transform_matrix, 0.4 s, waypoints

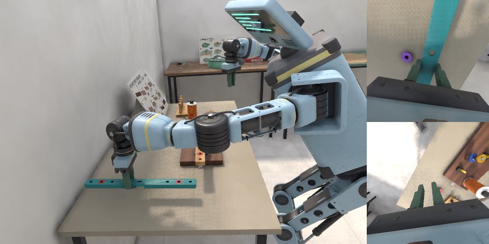R 411 -339 211, 0 1 -100, 50 87 1, 20. L 651 437 62, 0 0 -100, -22 97 0, 35. Base. Camera 181 1138 617, 31 -87 -38, -95 -31 -7
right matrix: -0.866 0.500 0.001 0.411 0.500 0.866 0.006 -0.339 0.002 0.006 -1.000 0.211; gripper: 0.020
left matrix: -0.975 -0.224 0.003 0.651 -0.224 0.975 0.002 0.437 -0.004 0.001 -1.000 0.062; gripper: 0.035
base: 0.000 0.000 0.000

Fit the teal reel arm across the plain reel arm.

right matrix: -0.873 0.488 0.000 0.410 0.488 0.873 0.004 -0.339 0.002 0.004 -1.000 0.211
left matrix: -0.977 -0.215 0.000 0.625 -0.215 0.977 0.001 0.382 0.000 0.001 -1.000 0.155; gripper: 0.000
